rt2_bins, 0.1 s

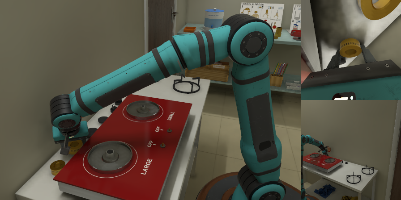R 770 74 20, 19 -40 -90, 90 44 0, 59. Camera 381 733 593, 14 -87 -47, -99 -16 0

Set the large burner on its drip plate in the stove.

0 127 129 137 128 128 136 138
